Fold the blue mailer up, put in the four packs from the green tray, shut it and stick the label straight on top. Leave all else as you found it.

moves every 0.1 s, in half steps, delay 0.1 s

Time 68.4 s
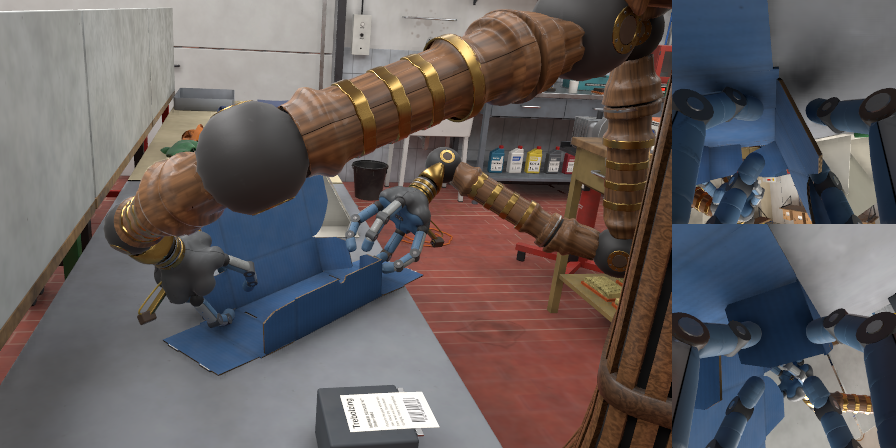C519 R526620550442557441485422439065t500457679i545497679m500542679r458500679e659612554 L457630518539567563411544509065t500542678i542504679m500458679r459501679e485536399

R454502437i494504500 L513526505i538509504
R461502451i488506499 Li538502505r501495499
R482500489t500503500i481506498 Li539497506r500495500
R506500526i472506496 Li540494507r500495500
R524498543i468505494 Li540494507r500495500
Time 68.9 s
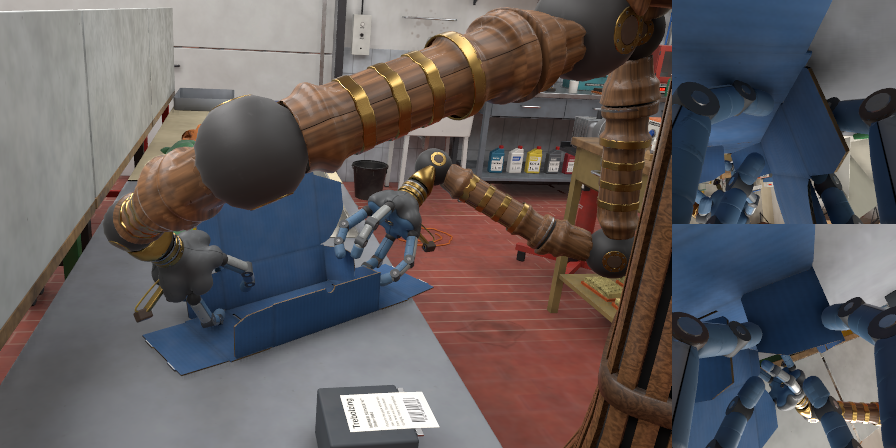C519 R521620541444558440485422439064t500458679i562499682m500542679r458500679e655613554 L456630518538568563410542509065t500542678i539513676m500458679r460501678e484535399

R536492548t500499500i469503492 Li540494507r500495500
R542488545i477502492 Li540497507
R549484545 Li540499506r501496500
R552480548i503499500 Lr502497500
R551482552499500498500i512498504 Li539502506
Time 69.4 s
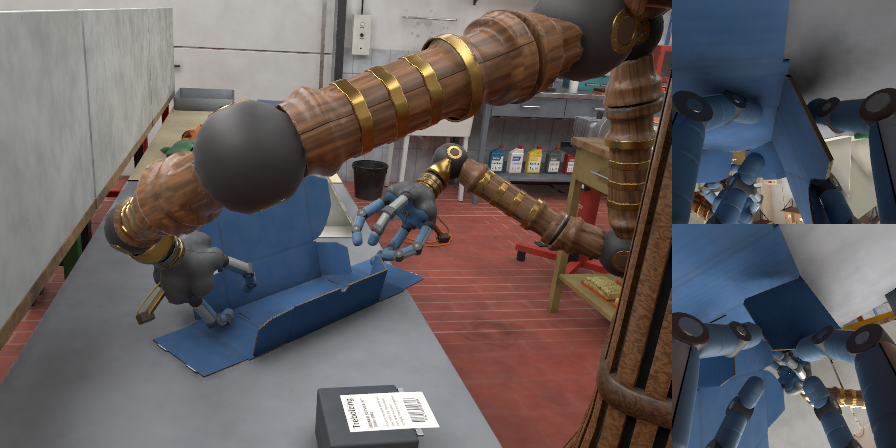C519 R532617554441556442486422439064t500458679i526503674m500542679r458500679e662612553 L457631519539567563410543510065t500542678i540500678m500458679r457499679e484536399

R530498569493506488500i514497505 Lr503498500
R505516588484512480500i510498503 Lr503499499
R493526597481512475500 Li537506505
R490526599482512473500 Lr503500499
R493526597482514471500i501500500 Li537507505r503500499
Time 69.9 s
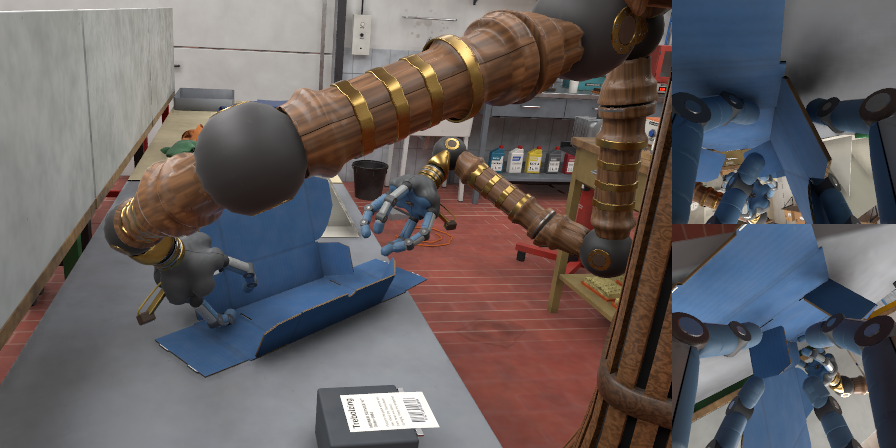C519 R536618573444558441472419448064t500458679i540500679m500542679r458500679e653613555 L457631519540566563410543510065t500542678i542497679m500458679r458498679e485536399

R494524591484514473500 Li537508505
R497516561490508481500 Lr503500498
R500506527498504491500 Li537509505
R501504513501502496500
R501504511499502496500 Li536510505
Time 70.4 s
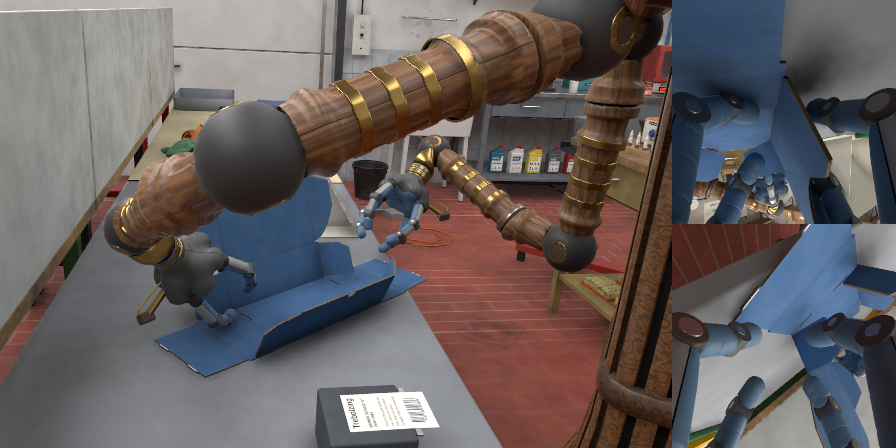C519 R534623591450560438453421462064t500458679i541500679m500542679r458500679e635614561 L457631519540566563411544510065t500542678i542497679m500458679r458500679e485536399

R501502513
R499502512499502498500 Li536510505
R499504512499502498500
R501504511499502496500 Li536511505
R501502511499502496500
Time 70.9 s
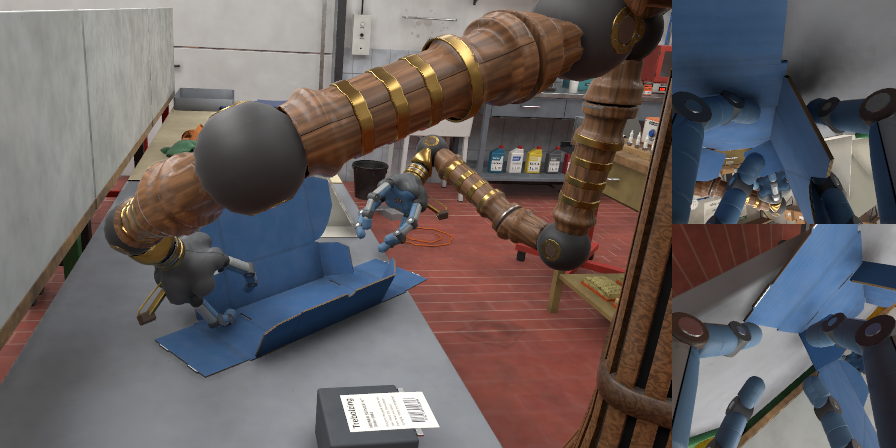C519 R533624594450561438450422463064t500458679i541500679m500542679r458500679e632614562 L458631519540566563411544510065t500542678i542498679m500458679r458500678e485536399

R501502511499502498500
R499502512497502497500 Li536512505r503498500
R499502512
R499502512499500498500
R501502511499502498500 Li536512505
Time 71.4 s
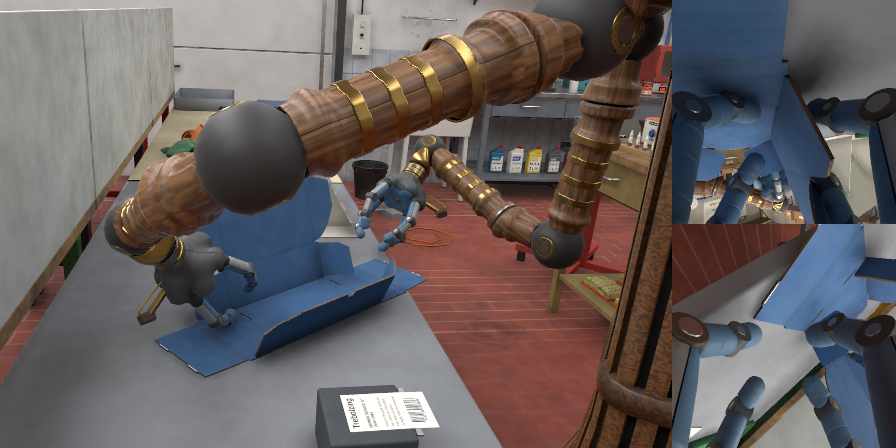C519 R533625598451561438447423466064t500458679i541500679m500542679r458500679e629613564 L458630519540566563411544510065t500542678i542499679m500458679r458500679e485536399

R500502510499502498500 Li536513505
R499504512499502498500e495498513 Lr502498499
R499504512499502496500e498498516
R503504511e501498515 Li535513505r502497499
R502502507
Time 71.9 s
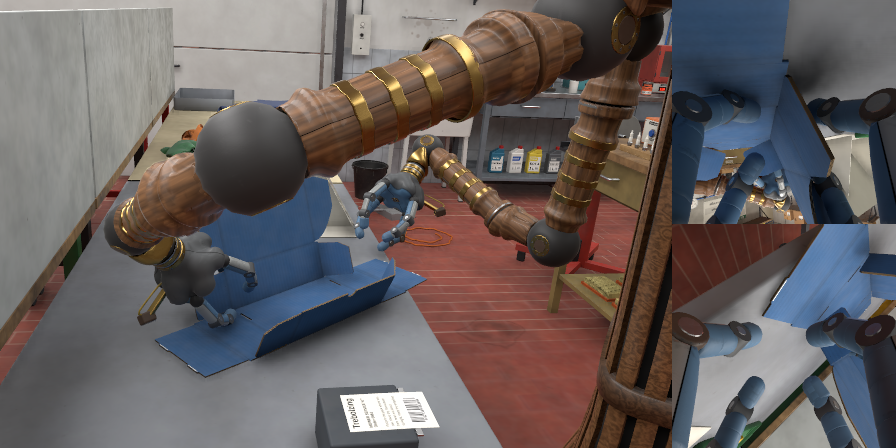C519 R533626600452562437444424468064t500458679i541500679m500542679r458500679e628613565 L458630519540566563411544510065t500542678i542499679m500458679r458501679e485536399

Li535514505
Lr502497499
hold
R502500500498500500500
hold
hold
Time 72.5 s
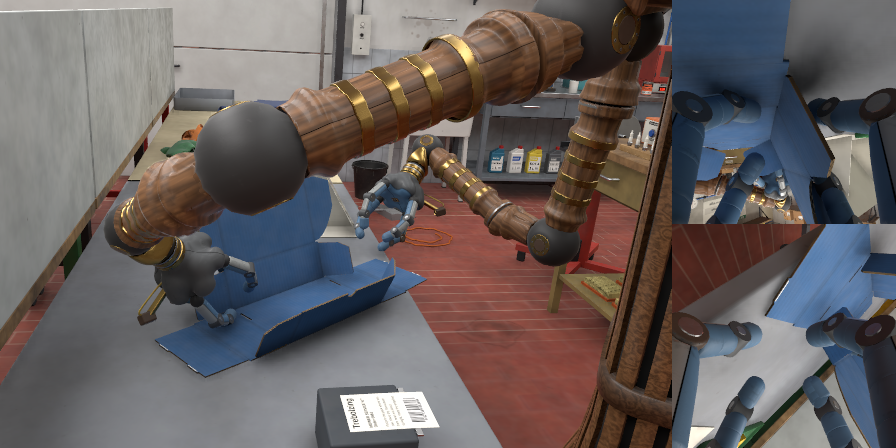C519 R533626601452562437443424468064t500458679i541500679m500542679r458500679e628613566 L458630519540566563411544510065t500542678i542499679m500458679r458500679e485536399

Li535515505
hold
Re506500508
Lr502496499
hold
Li536515504
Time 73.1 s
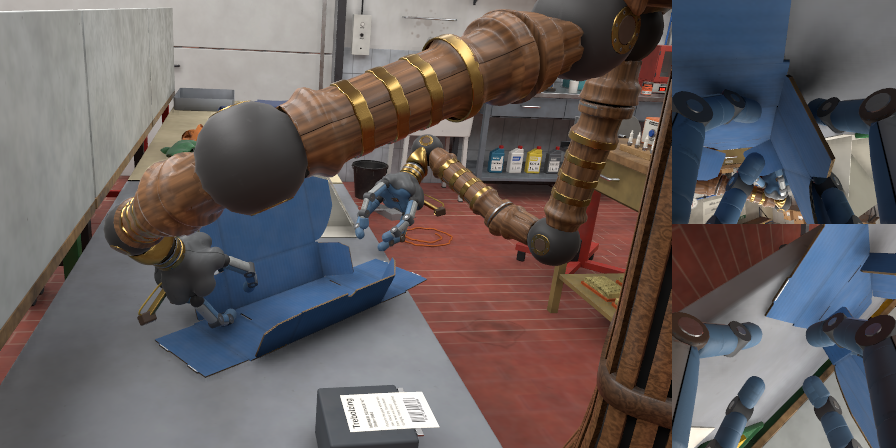C519 R533626601452562437443424468064t500458679i541500679m500542679r458500679e629613567 L458630519540566563411544510065t500542678i542499679m500458679r458500679e485536399

hold
Re506500508
hold
Li536516504
hold
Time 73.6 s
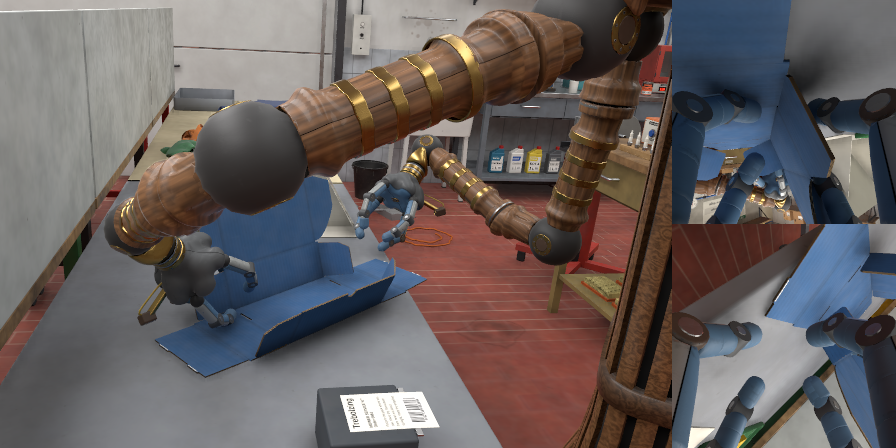C519 R533626601452562437443424468064t500458679i541500679m500542679r458500679e630613568 L458630519540566563411544510065t500542678i542499679m500458679r458500679e485536399

Re506500508
hold
hold
hold
Re506498508
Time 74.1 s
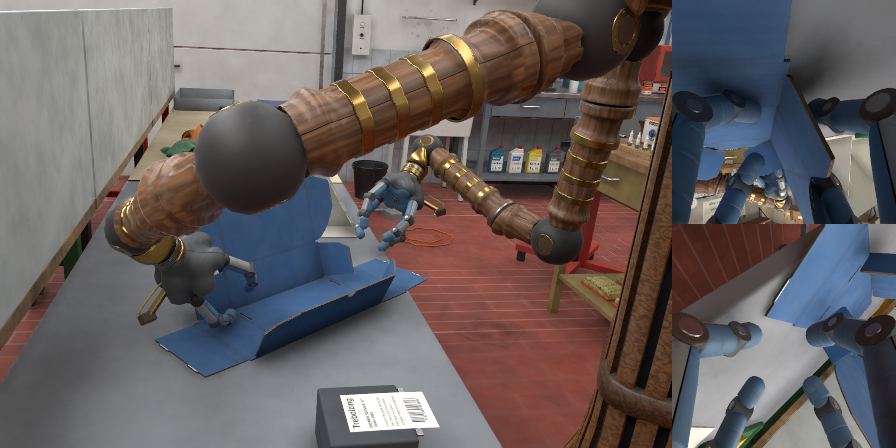C519 R533626601452561437443424469064t500458679i541500679m500542679r458500679e631613569 L458630519540566563411544510065t500542678i542500679m500458679r458500679e485536399

hold
hold
Re508500508
Li536516504
Re510500511
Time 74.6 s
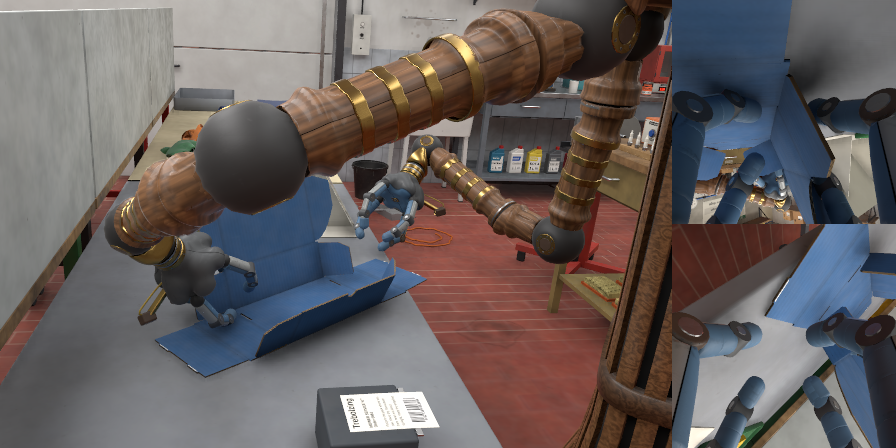C519 R533626601452561437443424468064t500458679i541500679m500542679r458500679e632613570 L458630519540566563411544510065t500542678i542500679m500458679r458500679e485536399

hold
Re510500511
Li536517504
Re511498513
hold
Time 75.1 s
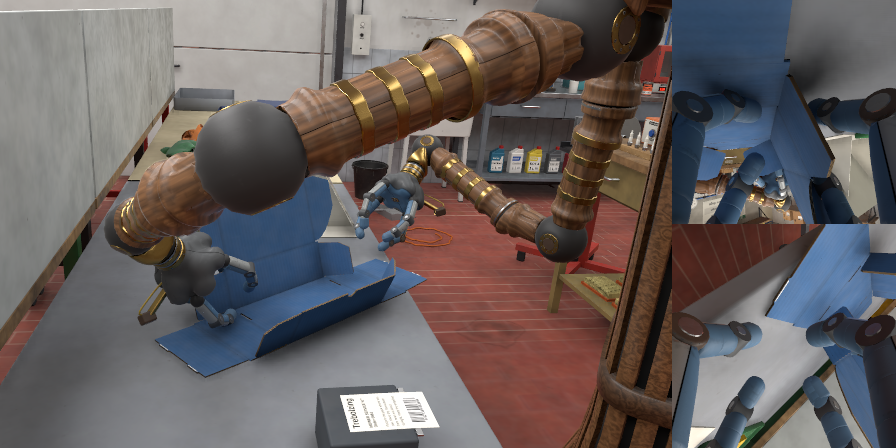C519 R533626601452562437443424469064t500458679i541500679m500542679r458500679e634613572 L458630519540566563411545510065t500542678i542500679m500458679r458500679e485536399

Re513498514
Re516498518
Re518496519 Lr502496500
Re519496521
Re521496524
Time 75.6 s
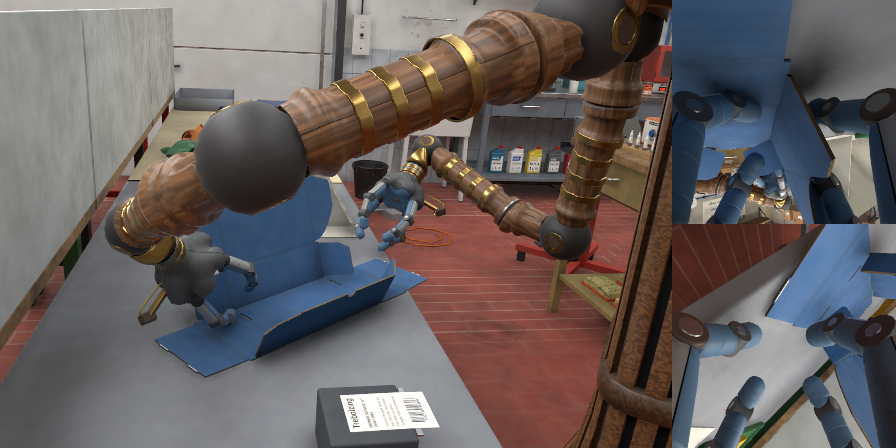C519 R533626601452562437443424468064t500458679i541500679m500542679r458500679e638612575 L458630519540566563411545510065t500542678i542500679m500458679r458500679e485536399

Re524494527
R500498500e528492529 Li536517503
Re531490534
Re534490537 Lr502495499
Re535486542
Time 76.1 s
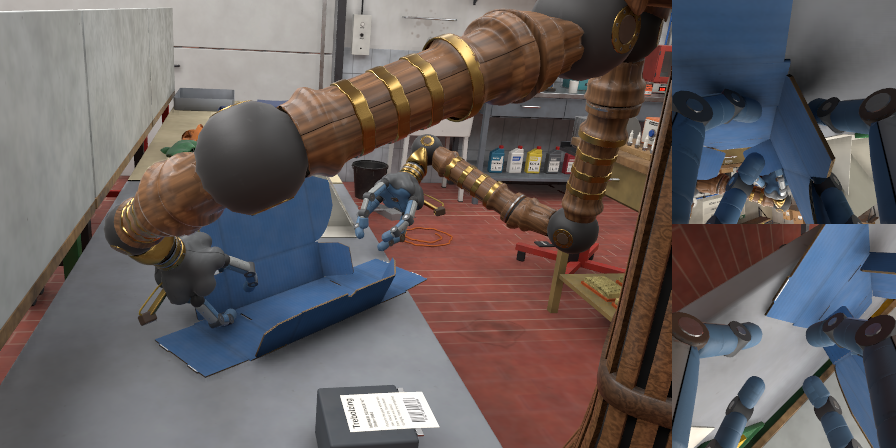C519 R533626601452562437443424468064t500458679i541500679m500542679r458500679e644610582 L458630519540566563411545510065t500542678i542500679m500458679r458500679e485536399

Re537484544
Re536480546 Lr502496499
Re536478548 Li535517504
Re535476550
R502500500e533474549 Lr501496499
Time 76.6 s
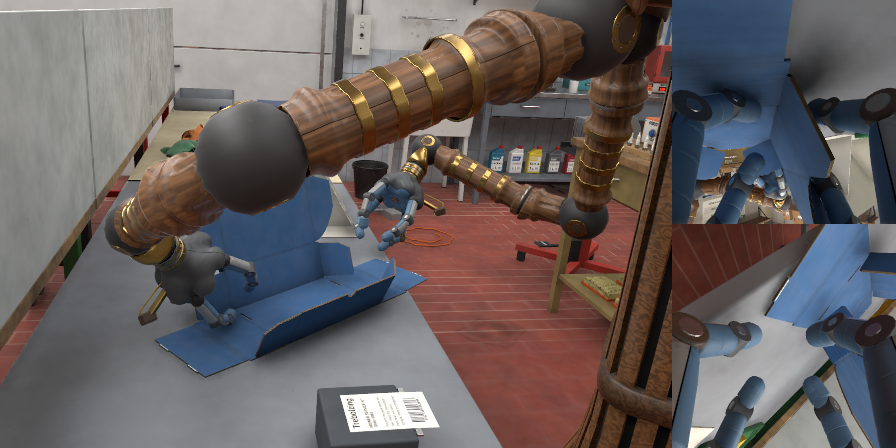C519 R533626601453562437443424468064t500458679i541500679m500542679r458500679e654605595 L458630519540566563411545510065t500542678i542500679m500458679r459500679e485536399

Re531472549
Re529468550
Re528466552
Re524464551
Re523464551
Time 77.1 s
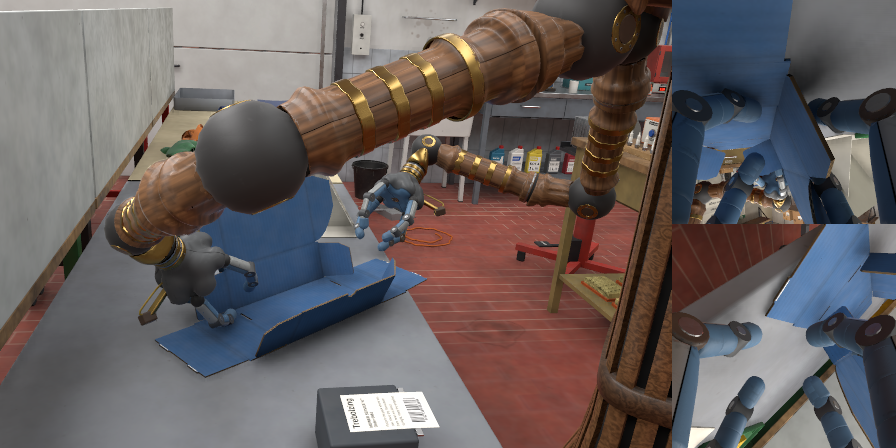C519 R533626601453562437443424468064t500458679i541500679m500542679r458500679e663597609 L458630519540566563411545510065t500542678i542500679m500458679r459500678e485536399

Re519464548
hold
Re504492509
Lr501497500
hold
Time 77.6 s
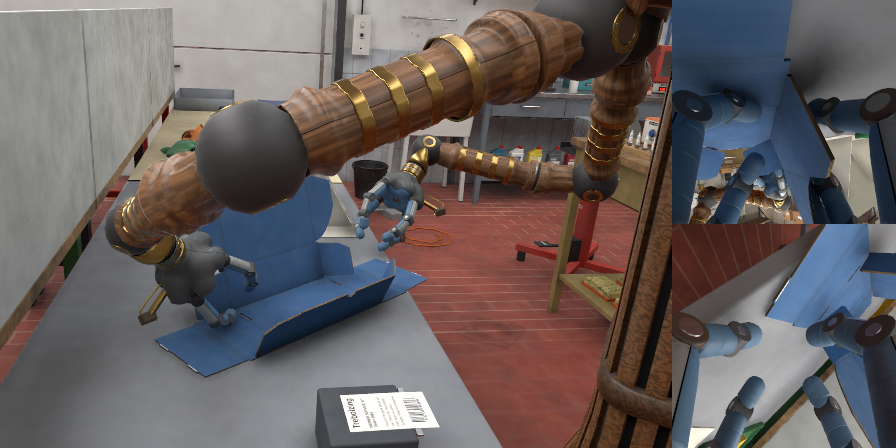C519 R533626601452561437443424469064t500458679i541500679m500542679r458500679e667590618 L458630519540566563411545509065t500542678i542500679m500458679r459500678e485536399

hold
R514496460510510494500t500501500i498500500m500496499r503500499 Lr500497500
R526492426517520490500t500508497i489500496m500487495r512500495e553492486
R520488443514516493500t500502499i497500499m500496498r503500499e543470517 Li534517504
R507494481t500508497i489500496m500489496r511500496e518458544
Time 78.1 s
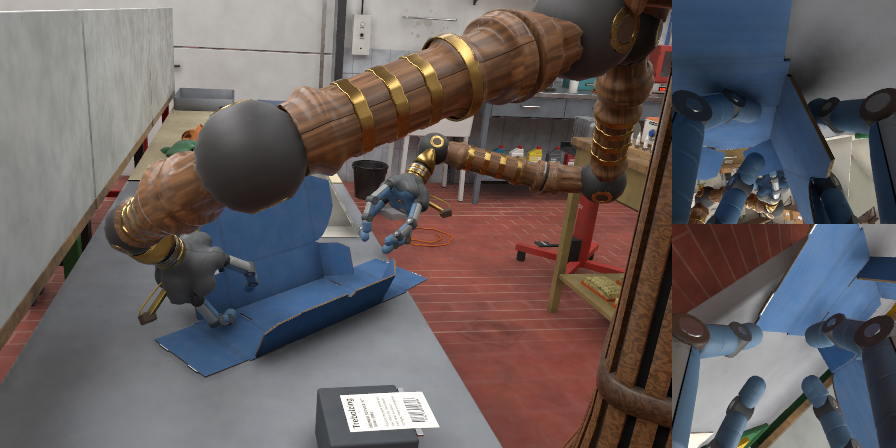C519 R535626596451566442439427468061t500459679i540500678m500540679r459500678e673589616 L458630519540566563411545509065t500542678i542500679m500458679r458500679e485536399

Rt500498502i504500503m500506503r496500503e504458550 Li534516505
Rt500501500i498500500m500498500r502500500e502458550 Li534515505
Rt500496502i507500503m500507503r493500503e503456548
R502498499i504500501e501454546
Re499454545
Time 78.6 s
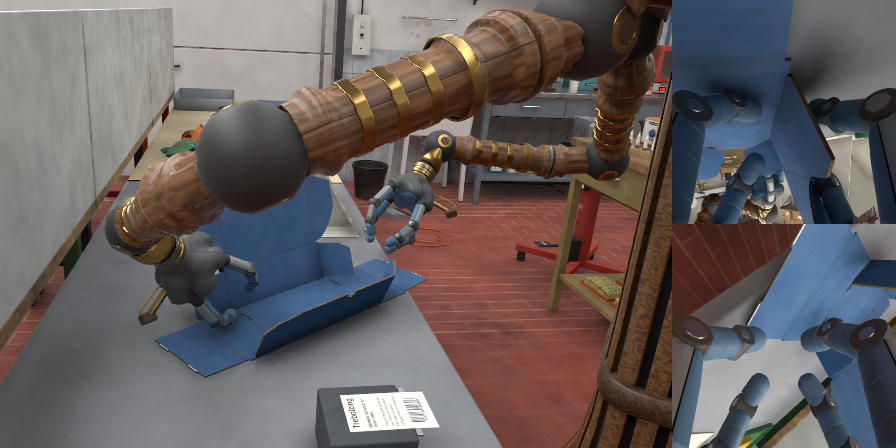C519 R536625591450569448436430468051t500463678i535500678m500534677r465500677e676577629 L458630519540566563411545509065t500542678i542500679m500458679r458500679e485536399

Re495454544 Lr501496500
Re494452542
Rm500501500e490452541 Lr501496500
Re488452540
Re486450540
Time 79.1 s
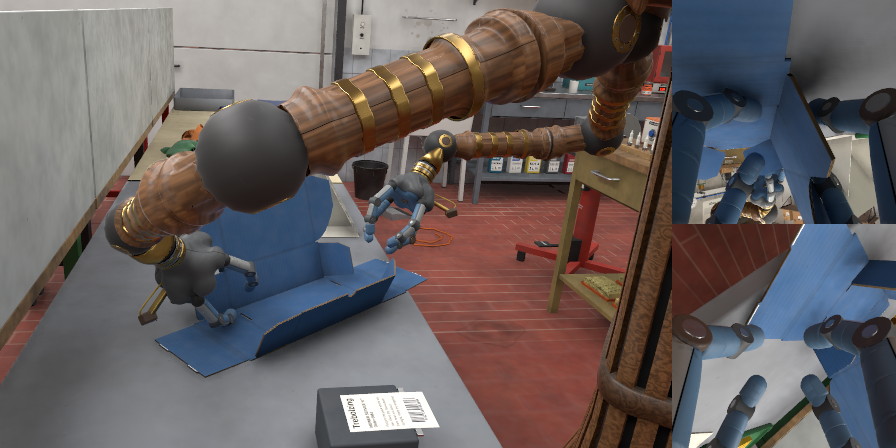C519 R536625591450569448436430468057t500461678i539500679m500538679r461500679e674564641 L458630519540566563411545510065t500542678i542500679m500458679r458500679e485536399

R501498496t500501500i499500500m500498500r501500500e485452535
R508496475505506497500t500503499i495500498m500495498r505500498e490464524 Li534515505
R517490447512514493500t500500501i499500500m500499500r501500500e499492506
R522486429517520490500t500503499i495500498m500495498r505500498e504526484
R521484425517522490500t500499501i502500501m500502501r498500501e498556467 Li534515504
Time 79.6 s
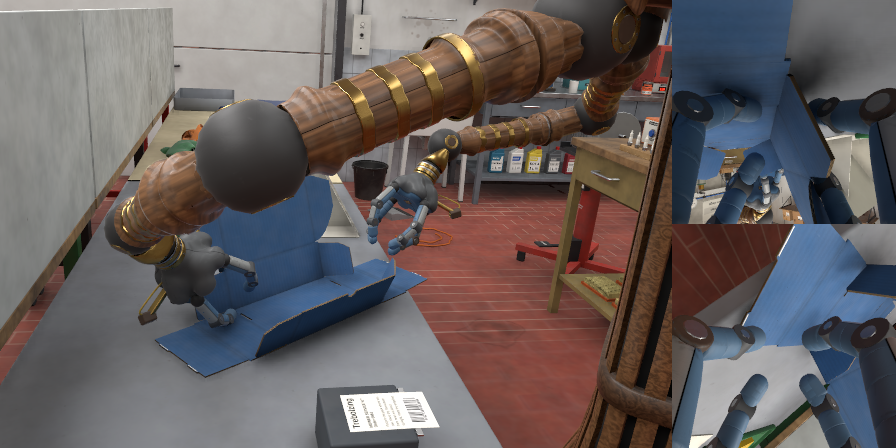C519 R538625586450573453433433468053t500463678i536500678m500536678r463500678e672554648 L458630519540566563411545509065t500542678i542500679m500458679r458500679e485536399

R519484424519522488500t500503499i497500499m500497499r503500499e484574457
R517484422522524487500t500500501i502500501m500502501r499500501
R513484421522526487500i501500501
R512484418522528487500 Li534514504
R509486420524528485500
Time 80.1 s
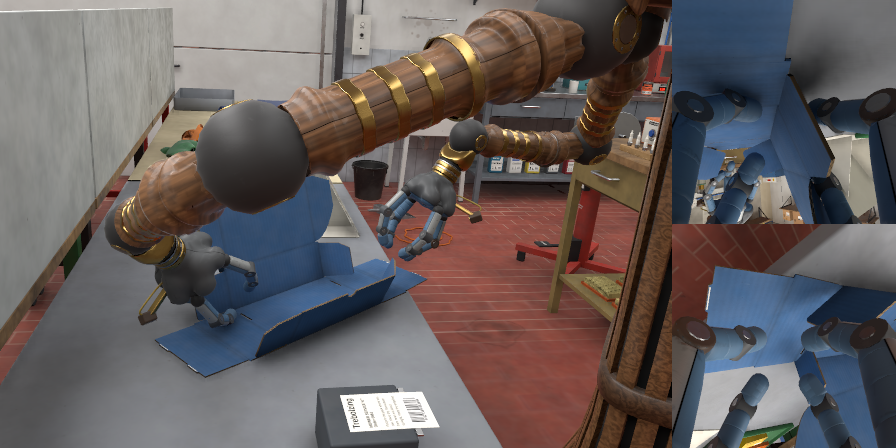C519 R543621568450583476421445473052t500464679i535500678m500535678r464500678e665574636 L458630519540566563411545510065t500542678i542500679m500458679r458500679e485536399

R507488421524526485500 Lr501497499
R506490425522526485500
R507494448515518489500
R504500474510508494500
R502502490505504497500
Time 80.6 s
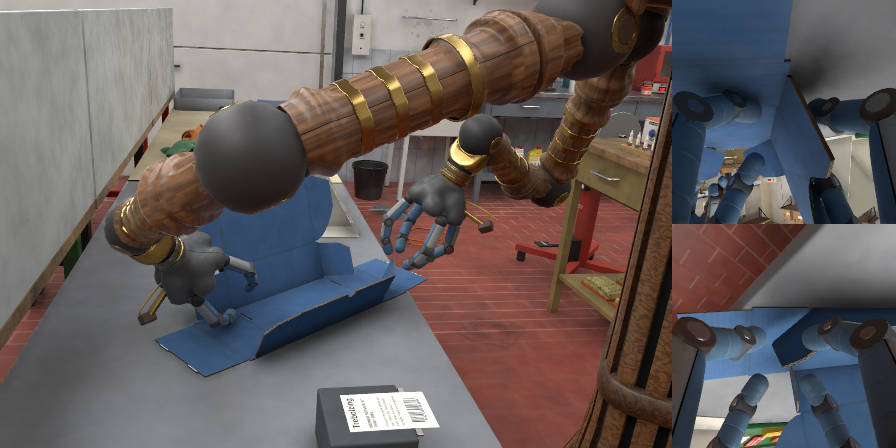C519 R545617548458591505410459485053t500464679i537500679m500537678r464500678e637596616 L458630519540566563411545510065t500542678i541500679m500458679r458500679e485536399

R502502492503504497500 Lr502497499
R502500490503504497500e488516474 Li534515504
R502500490502502499500e490514475
R502500492504502499500e488512481
R500500492504504499500e486510480
